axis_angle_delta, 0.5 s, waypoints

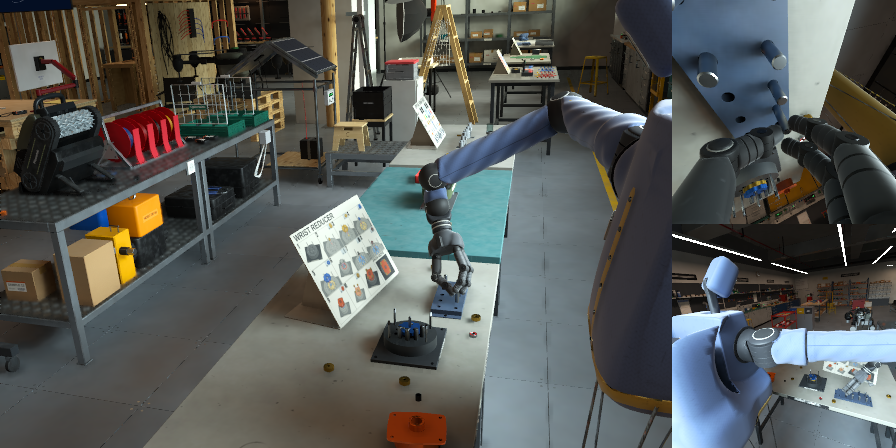R 506 -541 63, -30 57 -76, -91 7 41, 0, tips 0 -12 177, 15 14 179, -15 7 176. Base. Camera 282 1134 871, 31 -89 -33, -95 -31 -5

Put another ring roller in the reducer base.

position: 0.3 0.6 4.9; rotation: 0.11 0.33 0.94 0.3; thumb: 0.0 0.6 -0.2; index: 0.0 -0.6 -0.2; middle: 0.0 0.0 0.0
base: 0.0 0.0 0.0
